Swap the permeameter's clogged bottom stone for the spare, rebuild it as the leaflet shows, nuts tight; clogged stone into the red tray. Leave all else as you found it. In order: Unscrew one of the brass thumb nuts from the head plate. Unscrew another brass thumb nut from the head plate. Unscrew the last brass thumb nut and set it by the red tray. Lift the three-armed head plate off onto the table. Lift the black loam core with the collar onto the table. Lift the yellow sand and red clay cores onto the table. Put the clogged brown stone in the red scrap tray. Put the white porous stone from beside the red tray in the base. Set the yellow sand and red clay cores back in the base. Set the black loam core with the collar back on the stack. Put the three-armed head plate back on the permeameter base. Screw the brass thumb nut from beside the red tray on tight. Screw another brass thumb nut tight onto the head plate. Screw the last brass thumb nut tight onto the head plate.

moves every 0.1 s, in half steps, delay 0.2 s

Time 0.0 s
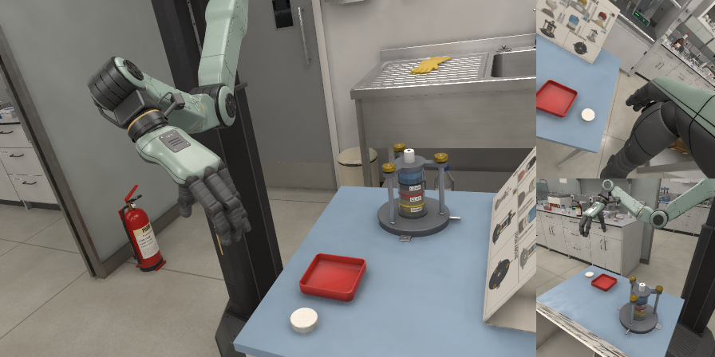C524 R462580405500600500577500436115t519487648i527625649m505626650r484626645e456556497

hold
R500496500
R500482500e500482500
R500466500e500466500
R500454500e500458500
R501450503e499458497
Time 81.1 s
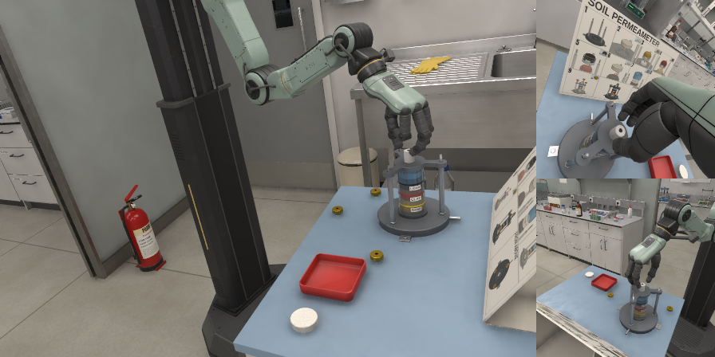C524 R562593474500600500553501415032t519531648i531581650m508582650r486548580e486562557

hold
hold
Rt500503500i500496500m500496500
Rt500505500i500494500m500495500
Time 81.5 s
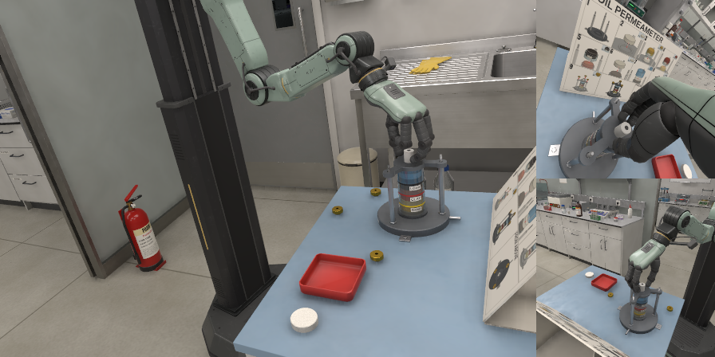C524 R562596474500600500553500415032t519531648i531581650m508582650r486548580e486562557

Ri500494500m500494500
Rt500504500i500494500m500494500
Rt500504500m500494500
hold
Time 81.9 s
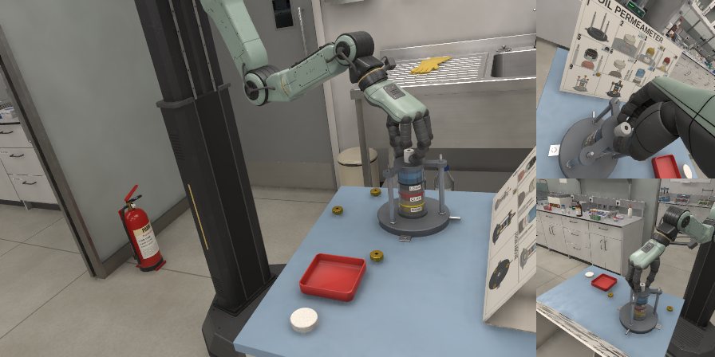C524 R562596474500600500553500415021t519536648i531575650m508576650r486548580e486562557

Rt500504500
Rt501509498i499494498m500495498r500500499
Rt502520493i498488496m499490495r500500496
Rt503523491i498486495m499488494
Rt502518494i499490497m499491496r500500496
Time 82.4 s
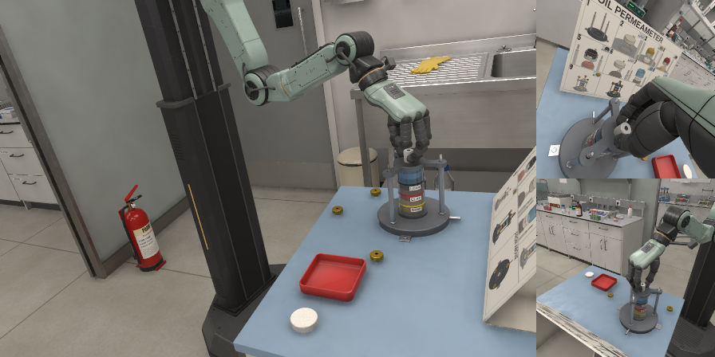C524 R562596474500600500553500415014t520539649i530572650m508572650r486548579e486562557

Rt501511497i499491498m500493498r500500497
Rm500494498r500500497
Rt501510497i498492498r500500497
Rt500509498i499494498m500496499r500501497
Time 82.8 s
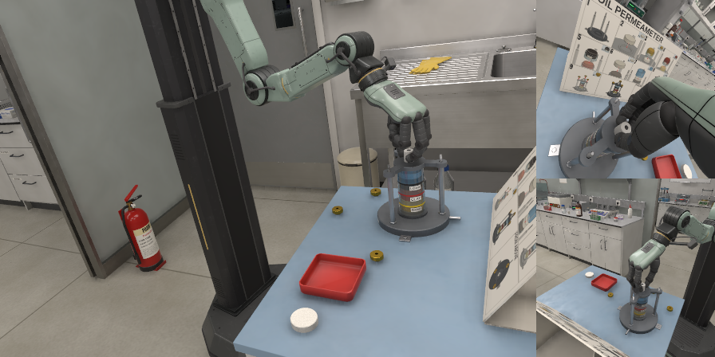C524 R562596474500600500553500415012t520539648i531571650m507570650r486549574e485562557

R500496500t500505498i499496498m501498499r500501497
R500488500t500504499i499497499m501499500r500501497
R500476500t500503499r500501499
R499464502t499505499r500501501
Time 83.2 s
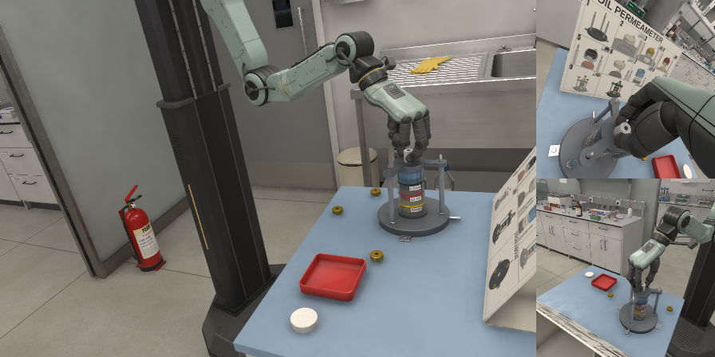C524 R562595474500600500553500415013t520538648i531571650m508570650r486549571e486562557

R499458502m500498499r500501501
R500462500t500506499
R500472500r500500499
R500486500
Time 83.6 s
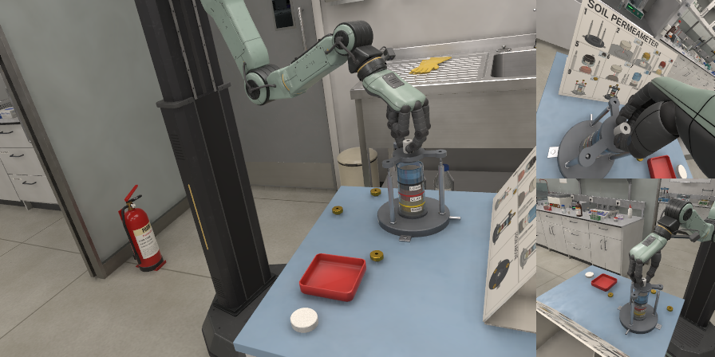C524 R562588474500600500553500415014t519538648i531571650m508571650r486551571e487561556

Rt500504499m500498499
Rt500503499m500499499r500500501
Rt500502499i500497499r500499502
R494492498i500498499r500499503
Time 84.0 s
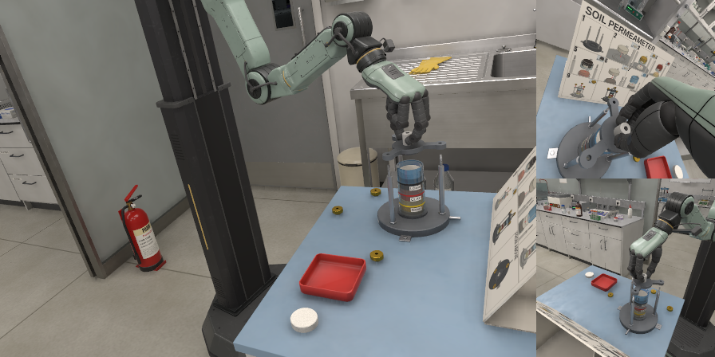C524 R562585474500600500553500415014t519538649i531571650m508571650r486550570e488560555

R483476494500502500500t501505499i499497499r500499503
R464470489t501509498i499496499m500497499r500500501
R438480483500504500500t502513497i498494498m500495498r500501498
R417498478t502514496i498492497m500494498r500501497
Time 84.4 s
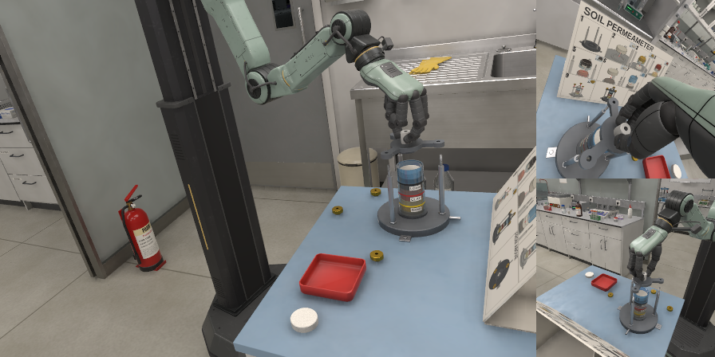C524 R560582473500600500553500415014t519538648i531571650m508571650r486549573e487561554

R409516475500504500500t501511497r500501497
R409532475500506500500t501509497i499493498m500495498r500501497
R415548477i499494498m500496498
R423560478500504500500t501508498r500501498
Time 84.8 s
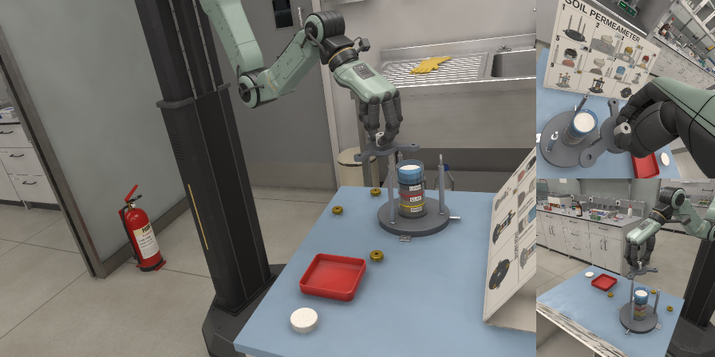C524 R542583468500600500550500413013t519539648i531571650m508571650r486551570e478563557

R432572481499506502500i499495498m499497499
R442582485499506502500t501511497i499494498m499496498
R454588487
R465590491500504500500m500495498
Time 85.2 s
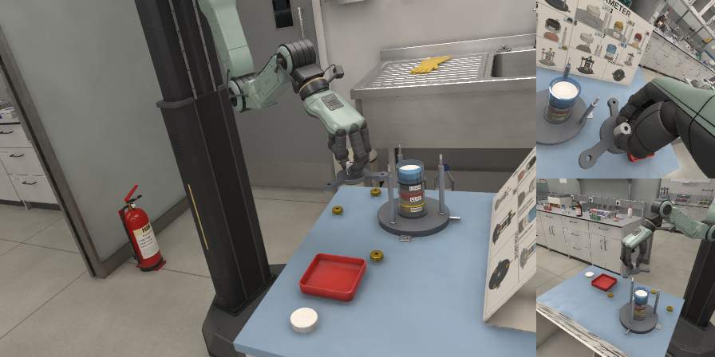C524 R526598464500600500547500412013t519538648i531570650m508571650r486552568e470566563

R477588494500506500500t502511497
R486582497t502512497i498493498
R494570500497504501500
R498554499
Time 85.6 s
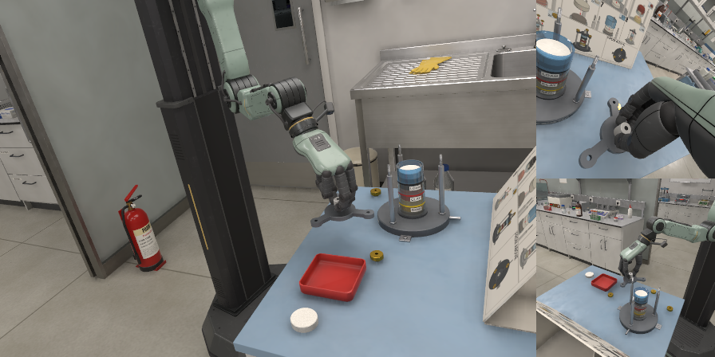C524 R518617462500600501544501410013t519539648i531571650m508571650r486552568e468567565

R500538500t501510497
R502524501t501509498i499494498m500496499
Rt501508498m500497499
Rt501507498i499495498
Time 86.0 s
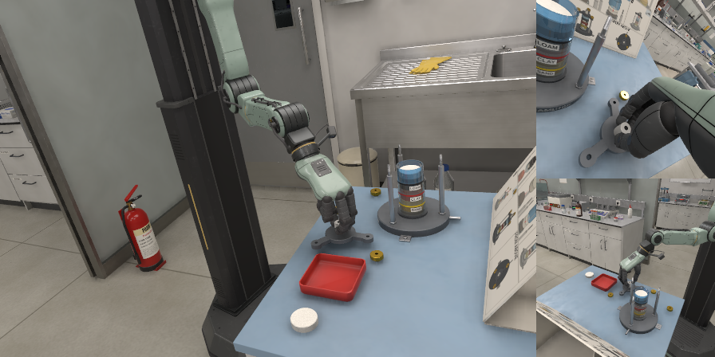C524 R518629462500600501543501410013t519539648i531571650m508571650r486552568e468567566

Rt501506498m500498499
Ri499496499
Rt501503499i500498499m500499499
R500500500500498500500t500501500i500499500m500499500
Rt500500501i500501500m500501500
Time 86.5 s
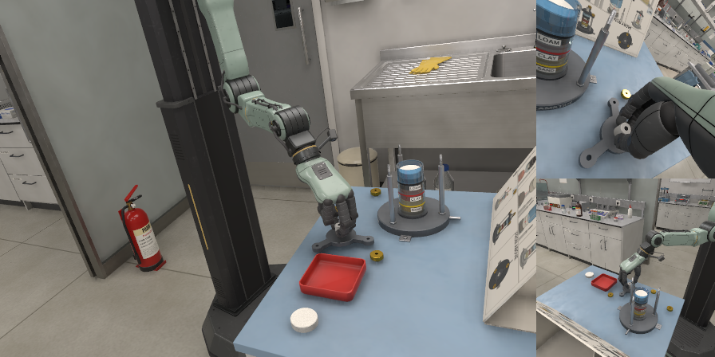C524 R518629462500600500543500410014t519538648i531571650m508571650r486552568e468567566

Rt500499500
R500502500500502500500i500501500m500502500
R500502500500500500500t500499500i500501500
R500490500t500496500i500505500m500505500
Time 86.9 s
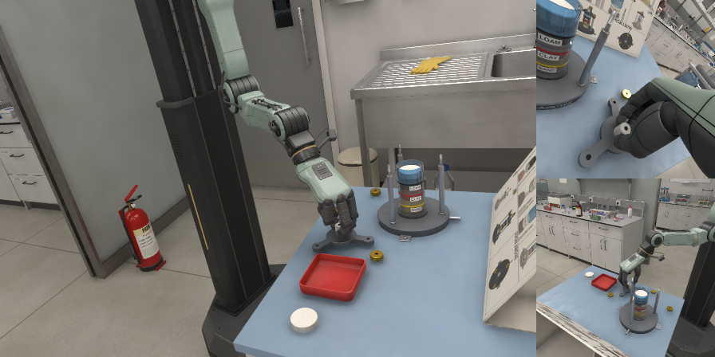C524 R518629462500600500543500410017t519537648i531572650m508573650r486552568e468567566

R500470500t500492500i499510500m500509500r500498505
R504448501500498500500t500494500r500499506
R515426506t500497500i500505500r500499506
R529414508500496500500t500501500i500500499m500501500r500499506
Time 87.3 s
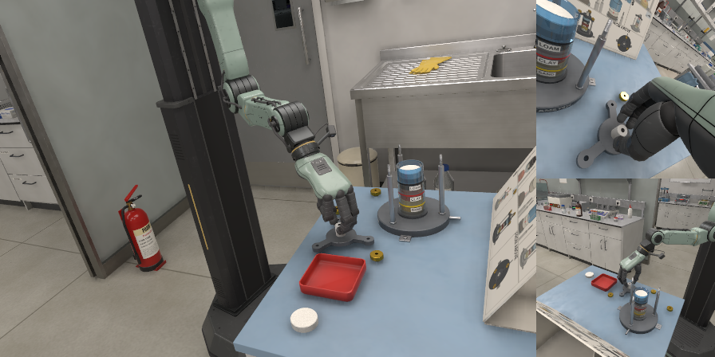C524 R519621462500600500544500410032t519530649i530582650m508581650r486550573e467567566

R545412510t500498500i500502500m500503500r500499505
R557416513502496501500t500494500i500506500m500506500r500498505
R567420516502494501500t500491500i500510500m500509500r500499503
R572426520t500489500i500511500m500511500
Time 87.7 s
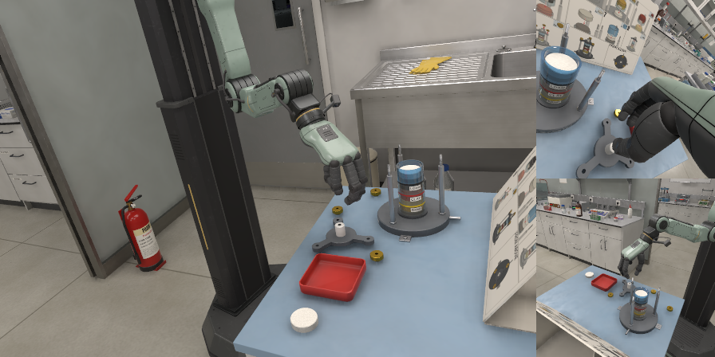C524 R527604464500600499546500411036t519529649i530584650m508584650r486549578e471566564

R578432520501496498500t500488500i500511500m500511500
R583442522501494498500t500490500i500509500m500509500
R589454524
R589482524502496501500
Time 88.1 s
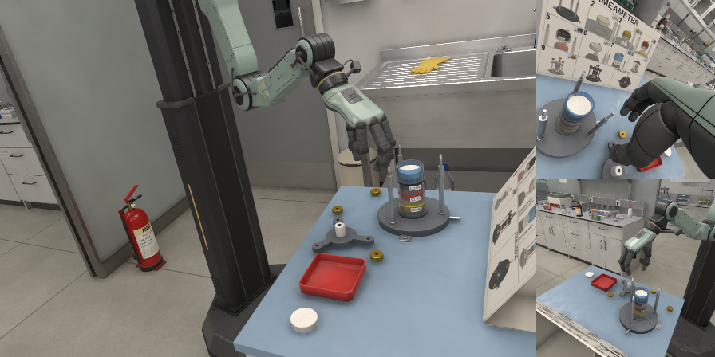C524 R544589469500600499549499413063t519515649i531597650m508597650r486548580e478564558

R582522522502494501500
R560558516
R531580509499496497500
R509584503
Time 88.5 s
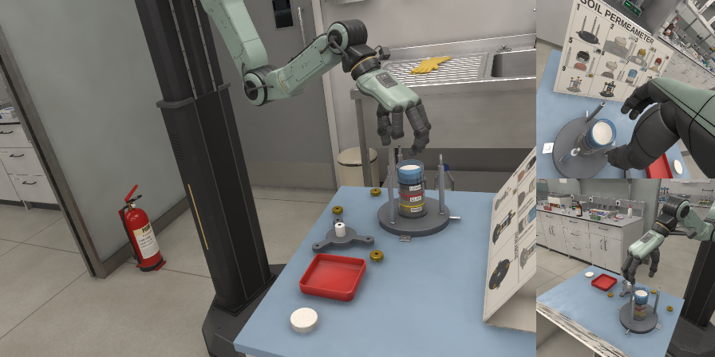C524 R561593473499600501552501415067t519513649i531599650m508599650r486548580e486561556

R499576502
R498560499
R498544499
R498528499
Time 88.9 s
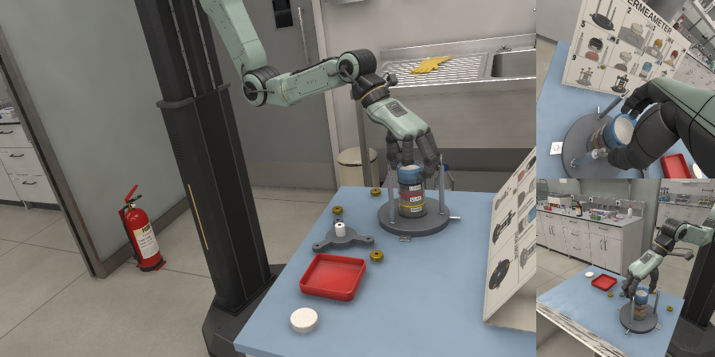C524 R563610474500600500553500415068t519513649i531599650m508599650r486548580e484562559

R498514499500500500500
hold
hold
Rt501505500i500497500m500497500
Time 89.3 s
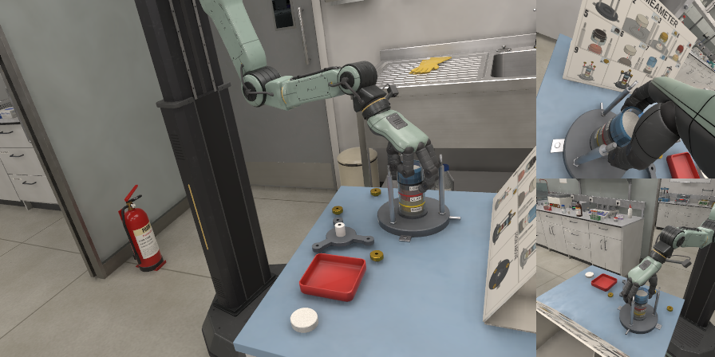C524 R562612474500600500553500415068t519513649i531599650m508599650r486548580e484563559

Rt501507500i500495500m500495500
Ri500495500m500495500
Rt500505500i500495500m500495500
Rt500499500i500495500m500495500
Rt500511499i500495500m500495499r500500499
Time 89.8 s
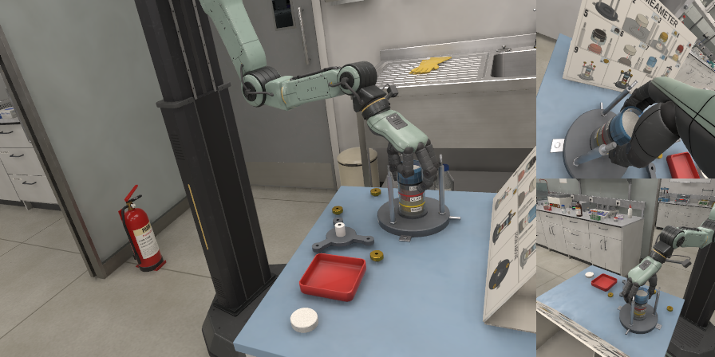C524 R562613474500600500553500415056t520518649i531594650m508594650r486548580e484563559

Rt502529494i499488498m500488496r500500497
Rt504545487i498481496m499481494r500500496
Rt503538489i498482496m499483495
Rt503535490i498481496m500482495r500500497
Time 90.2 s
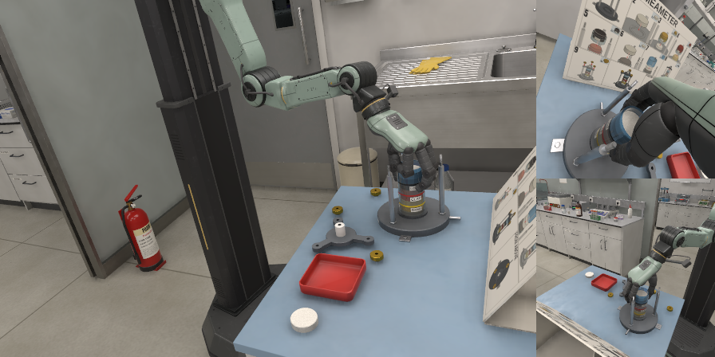C524 R562613474500600500553500415051t520522648i531591650m508591649r486548578e484563559

Rt502528494i499485498m500486497r500500497
Rt501521496i499489498m501489498r500500497
Rt501514498i499492499m500492499r500501497
R500492500t500509499i499495499m500495499r500501497
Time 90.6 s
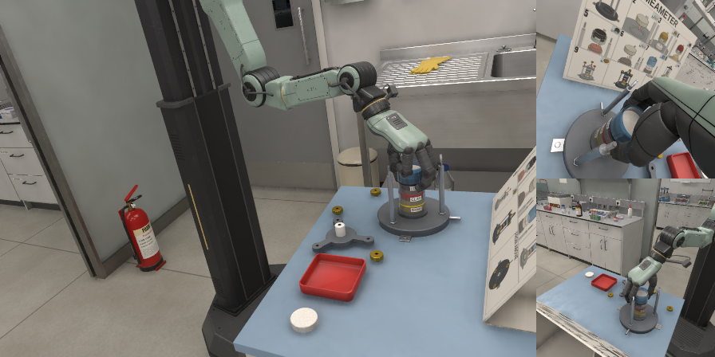C524 R562613474500600500553500415050t520522649i531591650m508591650r486548574e484563559

R500480500t500507499i499496499m500496499r500501497
R500462500t500506499m500497499r500501497
R499442502i500497500r500502498
R500434500t501509499i500495500m500496499
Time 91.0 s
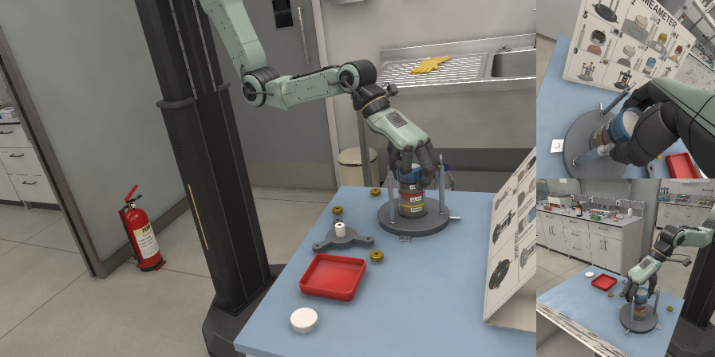C524 R562610474500600500553500415052t519521649i531592650m508591650r486550570e484563559

R500442500t501515498i499493499m500493498
R500458500t501518497i499491499m500491498
R500480500m500492498r500500499
R500494500t501517498
